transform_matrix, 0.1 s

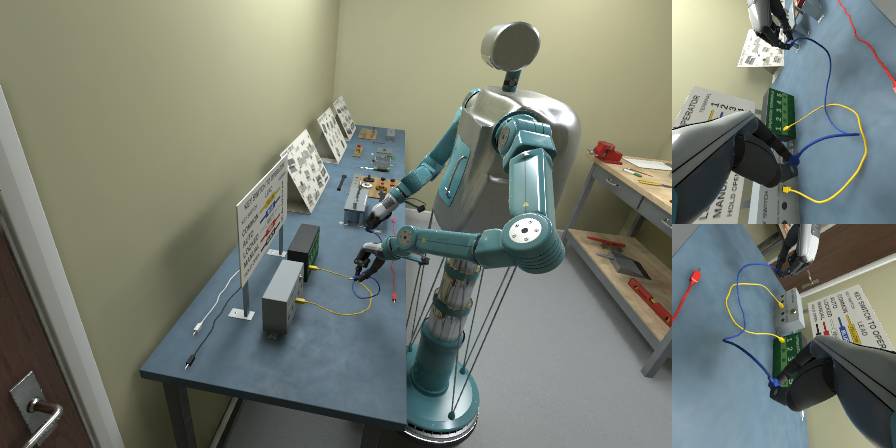R 350 -12 139, 37 -20 -91, 62 78 8, 0, tips 16 37 124, 16 58 125, 7 45 62. L 371 283 139, 39 17 -90, -53 84 -7, 0, tips 14 -36 124, 16 -58 125, 7 -45 65. Base. Camera 389 1150 770, 7 -88 -48, -99 -12 8
right matrix: -0.691 0.619 0.372 0.350 0.591 0.781 -0.203 -0.012 -0.416 0.080 -0.906 0.139; gripper: 0.000; thumb: 0.016 0.037 0.124; index: 0.016 0.058 0.125; middle: 0.007 0.045 0.062
left matrix: -0.749 -0.533 0.394 0.371 -0.508 0.844 0.174 0.283 -0.425 -0.070 -0.902 0.139; gripper: 0.000; thumb: 0.014 -0.036 0.124; index: 0.016 -0.058 0.125; middle: 0.007 -0.045 0.065
base: 0.000 0.000 0.000

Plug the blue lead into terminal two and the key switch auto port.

right matrix: -0.693 0.620 0.369 0.353 0.587 0.782 -0.210 -0.008 -0.419 0.071 -0.905 0.138; thumb: 0.017 0.048 0.120; index: 0.018 0.048 0.121
left matrix: -0.751 -0.533 0.391 0.374 -0.510 0.843 0.170 0.286 -0.420 -0.072 -0.905 0.137; thumb: 0.015 -0.043 0.122; index: 0.017 -0.052 0.124
base: 0.027 0.031 0.002
